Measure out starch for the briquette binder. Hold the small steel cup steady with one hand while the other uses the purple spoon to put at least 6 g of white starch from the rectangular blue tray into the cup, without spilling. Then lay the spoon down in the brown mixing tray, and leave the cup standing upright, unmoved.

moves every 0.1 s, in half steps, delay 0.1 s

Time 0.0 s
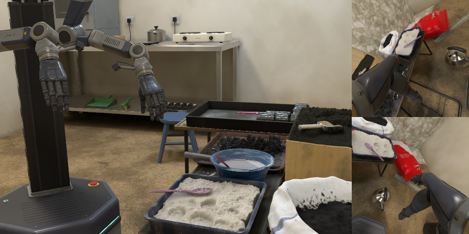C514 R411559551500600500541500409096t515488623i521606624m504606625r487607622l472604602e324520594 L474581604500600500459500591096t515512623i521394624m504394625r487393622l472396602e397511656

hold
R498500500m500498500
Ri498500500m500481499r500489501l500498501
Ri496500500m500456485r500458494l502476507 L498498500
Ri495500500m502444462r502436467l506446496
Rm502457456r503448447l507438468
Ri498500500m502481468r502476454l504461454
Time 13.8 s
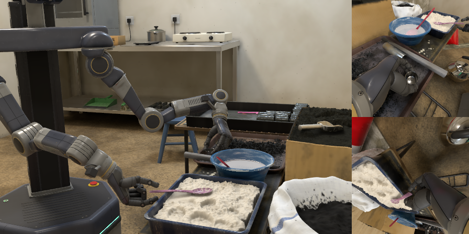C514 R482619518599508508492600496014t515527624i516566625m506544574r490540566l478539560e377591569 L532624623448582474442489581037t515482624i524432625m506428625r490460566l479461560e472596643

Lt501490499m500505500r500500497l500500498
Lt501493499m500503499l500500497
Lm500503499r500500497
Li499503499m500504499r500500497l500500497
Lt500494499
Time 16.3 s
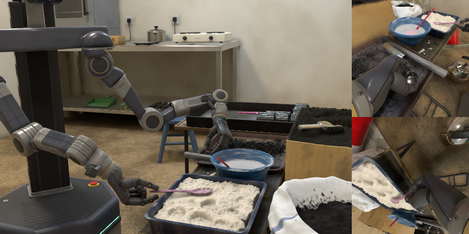C514 R482619518599508508492600496002t515536625i516561625m506543574r490540566l478539560e377591569 L532624623448582474442489581034t516479624i524431625m506429626r490457556l478458551e473596643

Rt500505500i500496500
Rt500505500i501496500
Rt500504499i500496500
R498484500500500504500t500502499i500498500
R500460500499500508500t501512496i502489496m500500499r500500499l500500499 Lt499492498m500505498r500499499
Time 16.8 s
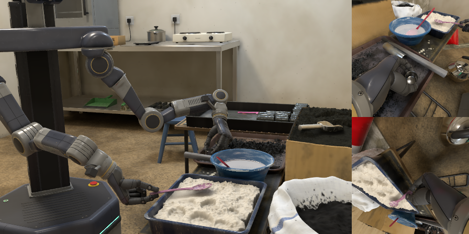C514 R482619518599509508491600497000t515540625i516557626m506543574r490540566l478539560e377591569 L532624623448582474442489581034t516479624i524431625m506429625r490457556l478458551e473596643

R502446502498500514500t502522491i504480491m500500497r500500497l501500497
R500446504496502521500t503529486i505474486
R494450505497504525500i505475487m500500497r500500497
R490454505497508526500i505475487m500500497r500500497l501501497
R490458505499510526500m500500497
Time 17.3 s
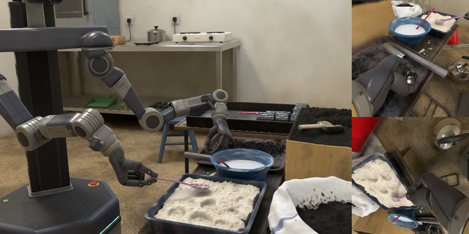C514 R481606518596527505474596495000t514543624i516555625m506544571r490540563l479539557e382586567 L532624623448582474442489581034t515480624i524432625m506429625r490457556l478458551e472596643

R491462507499510526500t504527487m500500497r500500497
R489466507499510526500m500500497r500500497l500500498
R490468505501512524500
R494478503502508516500t505527487m500500497r500501497l500500498
R496490502501504508500
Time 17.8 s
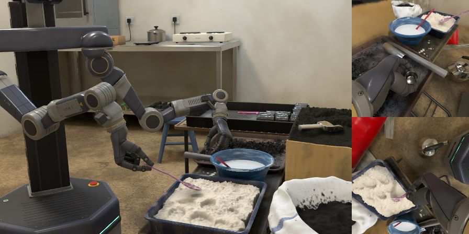C514 R478598519587548496452588499000t514543624i516555625m506544567r490540559l479540553e389576565 L532624623448582474442489581034t515480624i524432625m506429625r490457556l478458551e472596643

Rm500500497l500501499
hold
Rm500501498r499501499l500501499
hold
hold
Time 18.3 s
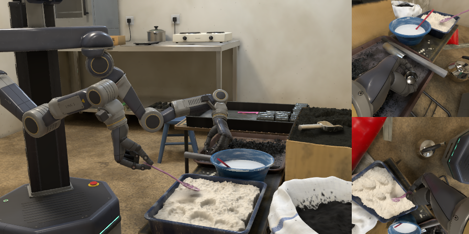C514 R478597519586550495450586500000t515543624i516555625m506545563r490541556l478541551e390574565 L532624623448582474442489581034t515480624i524432625m506429625r490457556l478458551e472596643

Rr500502499l500501500
hold
hold
hold
hold
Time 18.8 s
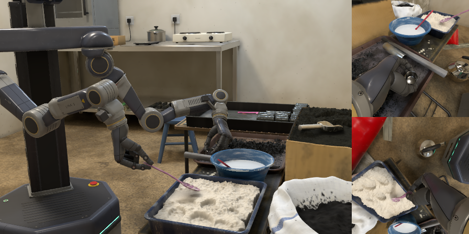C514 R478597519586550495450586500000t515543624i516555625m506545563r490543556l478542551e390574565 L532624623448582474442489581034t515480624i524432625m506429625r490457556l478458551e472596643

hold
hold
hold
hold
hold
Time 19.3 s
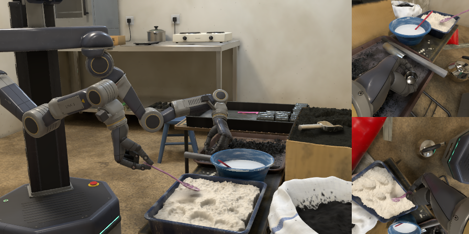C514 R478597519586550495450586500000t515543624i516555625m506545563r490543556l478542551e390574565 L532624623448582474442489581034t515480624i524432625m506429625r490457556l478458551e472596643

hold
hold
hold
hold
hold
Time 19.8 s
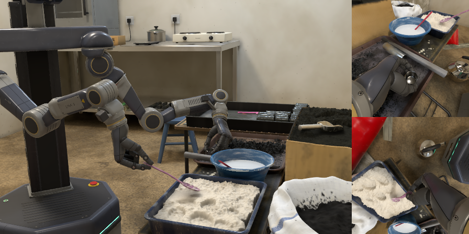C514 R478597519586550495450586500000t515543624i516555625m506545563r490543556l478542551e390574565 L532624623448582474442489581034t515480624i524432625m506429625r490457556l478458551e472596643

hold
hold
hold
hold
hold
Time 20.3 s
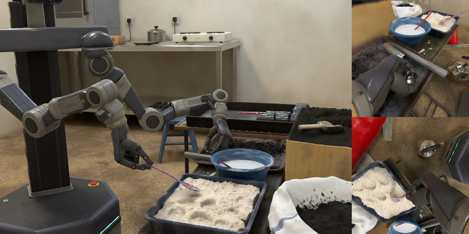C514 R478597519586550495450586500000t515543624i516555625m506545563r490543556l478542551e390574565 L532624623448582474442489581034t515480624i524432625m506429625r490457556l478458551e472596643

hold
hold
Rt506527487
hold
hold
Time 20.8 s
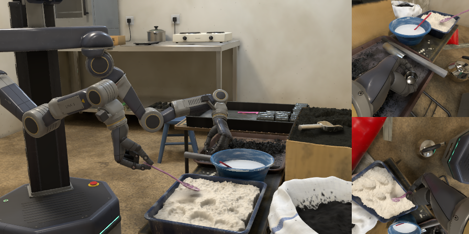C514 R478597519586550495450586500000t515542624i517555625m506545563r490543556l478542551e390574565 L532624623448582474442489581034t515480624i524432625m506429625r490457556l478458551e472596643

hold
hold
hold
hold
hold
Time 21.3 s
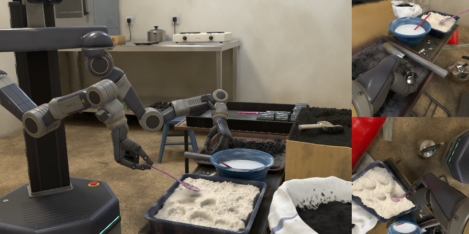C514 R478597519586550495450586500000t515542624i517555625m506545563r490543556l478542551e390574565 L532624623448582474442489581034t515480624i524432625m506429625r490457556l478458551e472596643

hold
hold
hold
hold
hold
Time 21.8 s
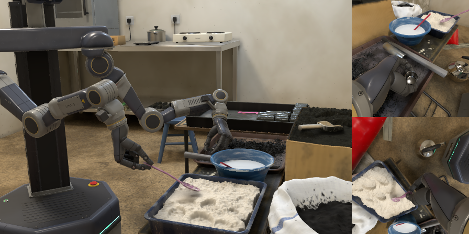C514 R478597519586550495450586500000t515542624i517555625m506545563r490543556l478542551e390574565 L532624623448582474442489581034t515480624i524432625m506429625r490457556l478458551e472596643

hold
hold
hold
hold
hold
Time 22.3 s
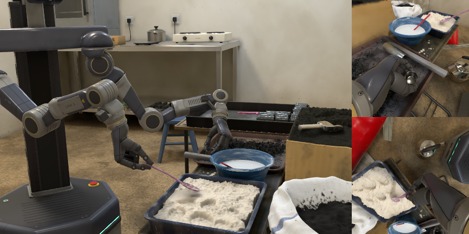C514 R478597519586550495450586500000t515542624i517555625m506545563r490543556l478542551e390574565 L532624623448582474442489581034t515480624i524432625m506429625r490457556l478458551e472596643

hold
hold
hold
hold
hold
